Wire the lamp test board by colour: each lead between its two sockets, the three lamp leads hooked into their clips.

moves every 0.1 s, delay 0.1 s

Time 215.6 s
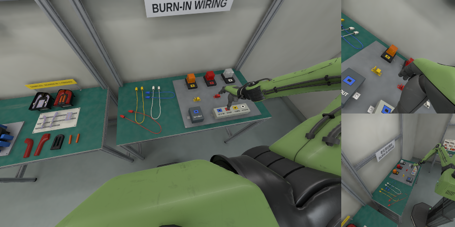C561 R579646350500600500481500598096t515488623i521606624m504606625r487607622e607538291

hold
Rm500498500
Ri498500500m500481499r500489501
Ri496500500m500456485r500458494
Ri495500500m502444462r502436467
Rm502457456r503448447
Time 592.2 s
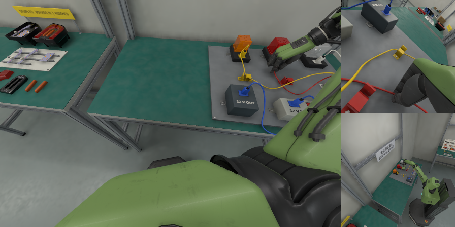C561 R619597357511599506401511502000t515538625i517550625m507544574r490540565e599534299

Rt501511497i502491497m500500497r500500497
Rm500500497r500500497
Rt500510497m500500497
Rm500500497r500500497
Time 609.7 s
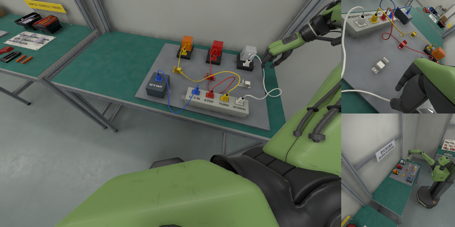C561 R615600365518598508403517516009t515530624i515564625m507543574r490540566e597532301

hold
hold
hold
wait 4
R504510491499500502500
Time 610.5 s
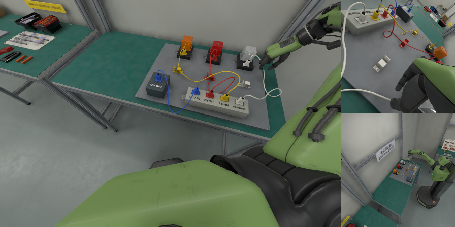C561 R615600365518598508403517516009t515530624i515564625m507543574r490540566e597532301

R508520483499501504500
R507524485499501503500
R502520493
R499512499500500499500
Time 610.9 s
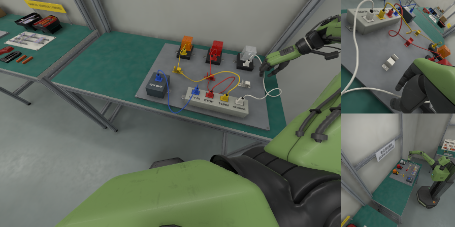C561 R617608360515599507402514516009t515530624i515564625m507543574r490540566e600535298

hold
hold
hold
Rt500504500i500495500
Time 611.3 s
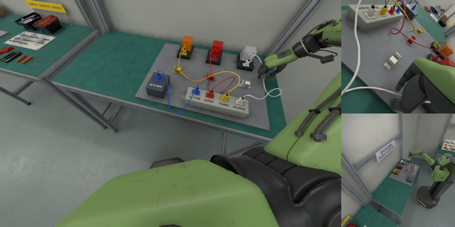C561 R617610360516599507402514516009t515530624i515564625m507543574r490540566e600535298

hold
Ri501495500
Rt500503500i501495500
Rt500503500i501495500
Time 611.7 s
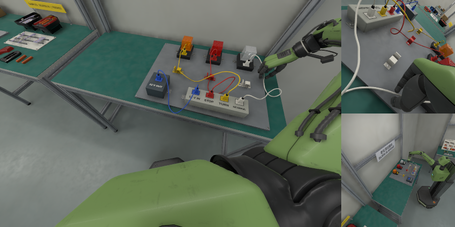C561 R617609360516599507402514516002t515534624i516558626m507543574r490540566e601535298

Ri500495500
Rt499503501i500495500
Rt500503500i501495499
Rt500504500i501494499
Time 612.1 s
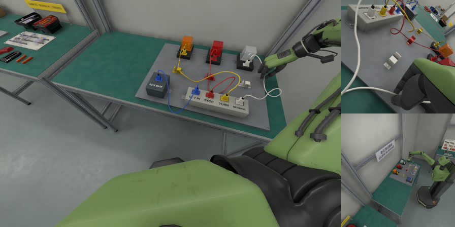C561 R617609360516599507402514516000t515536625i516553626m507543574r490540566e601535298

Rt500506499i501494498
Rt500506500
hold
Rt500504499i501495499
Rt501509497i502490497m500500497r500500498
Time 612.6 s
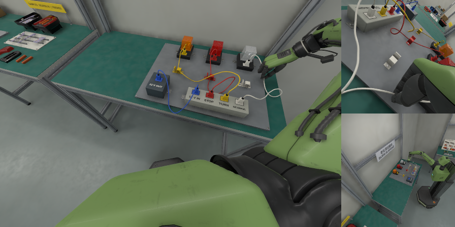C561 R617609360516599507402514516000t515539625i516553626m507543574r490540566e601535298

Rr500500497
Rm500500497
Ri501491497m500500497r500500497
Rm500500497r500500497
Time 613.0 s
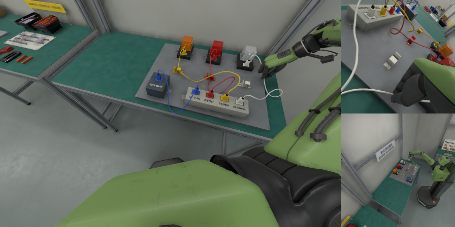C561 R617609360516599507402514516000t516538625i517551626m507543571r490540563e601535298

Rt500510497m500500497
Rm500500497r500500497
Rm500500497
R500498499501500501500m500500497r500501498
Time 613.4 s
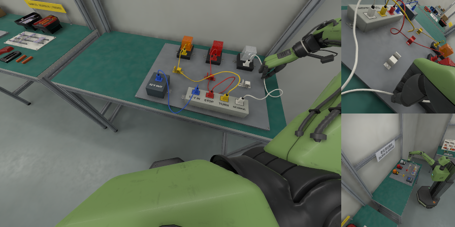C561 R617609360516599507402514516000t516538625i517551625m507544568r490540560e601535298

R500496499503501503500m500501498
R497493498505502505500r500501499
R491490499506502508500r500501499
R484487499503504509500
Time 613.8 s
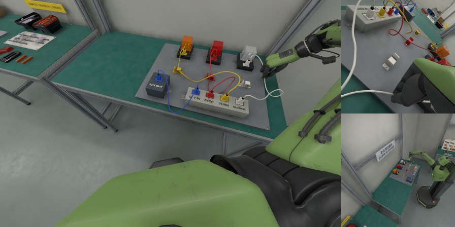C561 R617608360511599511402509519000t516538625i517551625m507544565r490541558e604534294

R480488498497509510500r500501499
R478490497492512510500
R475493497490513510500
R472496499490513509500
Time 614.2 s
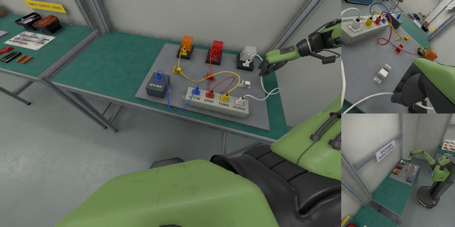C561 R608603359499600506405497531000t516538625i517551625m507544565r490542557e605531290

R468499502492513507500
R468503504494512505500
R472506506497509503500
R480506504499506501500
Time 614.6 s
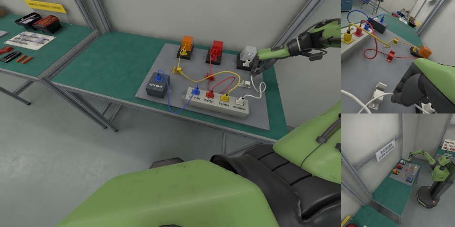C561 R595603359490599496413493548000t516538625i517551625m507544565r490542557e605528289

R490503502
R497500501500501500500
hold
hold
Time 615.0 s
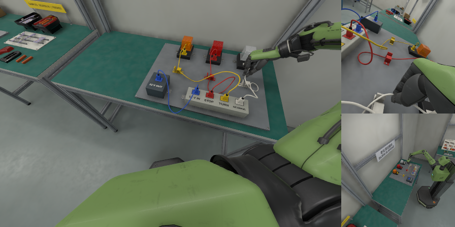C561 R591605360490599496415493551000t516538625i517551625m507544565r490542557e605528289

hold
R499502498498503502500
R498504497496505503500
R498506497497506503500
R498508498498504501500
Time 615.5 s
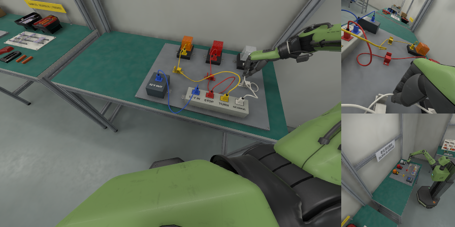C561 R591606359487599494418493556000t516538625i517551625m507544565r490542557e606528289

R500508499500502500500
R502508500501500498500
R504507500503496497500
R505507500505493496500
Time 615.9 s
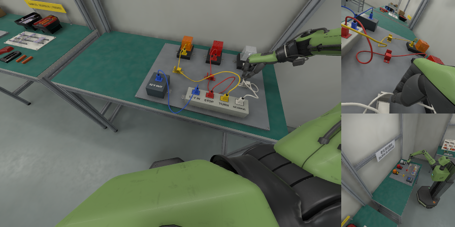C561 R592609359489599495417493556000t516539625i517550625m507544565r490542557e606529289

R505508500506491495500t500510497
R504509499506489495500
R502509499506488494500
R501508500506488494500
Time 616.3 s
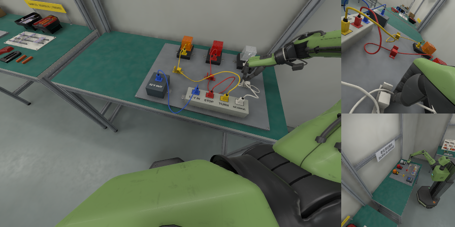C561 R594613359496600502410495543000t516539625i517550625m507544565r490542557e605530290

R504505499505489495500
R508503497503490497500
R511502496502490498500
R512500496501491499500
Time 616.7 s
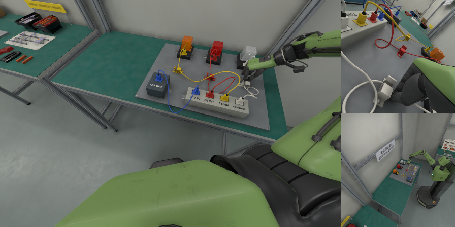C561 R597614359500600508404498529000t516540625i517550625m507544565r490542557e605531291

R509496497
R505491498499498502500
R501491499
R500495499
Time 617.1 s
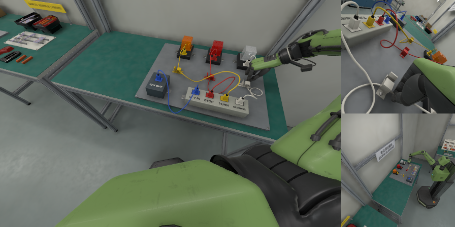C561 R599611358499600507403497524000t516540625i517550625m507544565r490542557e605531291

R500499500499500500500
R500500500
hold
R499499502500500499500t500505498i501497499m500500502r500499502
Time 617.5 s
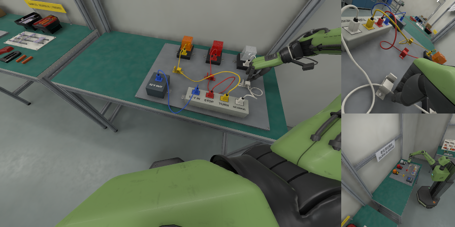C561 R599611357499600507403497524000t516540625i517550625m507544565r490542557e604531291

R499499504501501499500t499497499i499506500m500499506r500499505
R498497505501501499500t499491499i498513500m500498508r500498508
R497495503t499492499i498515500m499499507
R497487502499499501500t499493499i498512498r500499504
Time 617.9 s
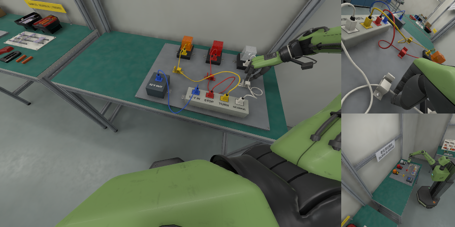C561 R598610359500600507403498525001t515534624i516556626m507543571r490540563e604530292

R498479500498498503500t500497500i499506499m500501502r500500502
R499470500498498504500i500501500
R499465500498499504500
R499462500498499503500
